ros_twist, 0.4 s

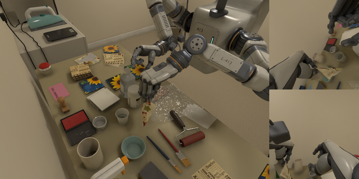R 505 15 967, 74 48 -47, 67 -44 60, 19, tips 15 23 124, 15 70 125, 6 43 75, -10 40 67, -22 39 60. L 563 141 941, 31 16 -94, -88 42 -22, 0, tips 15 -40 125, 17 -53 126, 6 -44 70, -10 -41 62, -22 -40 56. Camera 810 427 1335, -41 -60 -68, -82 57 0

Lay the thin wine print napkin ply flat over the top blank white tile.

right_twist: {linear: {x: 0.000, y: 0.000, z: 0.000}, angular: {x: 0.00, y: 0.00, z: 0.00}}
right_gripper: {position: 0.019}
right_thumb: {thumb_x: 0.000, thumb_y: 0.000, thumb_z: 0.000}
right_index: {index_x: 0.000, index_y: 0.000, index_z: 0.000}
right_middle: {middle_x: 0.000, middle_y: 0.000, middle_z: 0.000}
right_ring: {ring_x: 0.000, ring_y: 0.000, ring_z: 0.000}
right_little: {little_x: 0.000, little_y: 0.000, little_z: 0.000}
left_twist: {linear: {x: 0.024, y: 0.007, z: 0.037}, angular: {x: 0.14, y: 0.23, z: 0.65}}
left_gripper: {position: 0.000}
left_thumb: {thumb_x: 0.000, thumb_y: 0.000, thumb_z: 0.000}
left_index: {index_x: 0.000, index_y: 0.000, index_z: 0.000}
left_middle: {middle_x: 0.000, middle_y: 0.000, middle_z: 0.000}
left_ring: {ring_x: 0.000, ring_y: 0.000, ring_z: 0.000}
left_little: {little_x: 0.000, little_y: 0.000, little_z: 0.000}
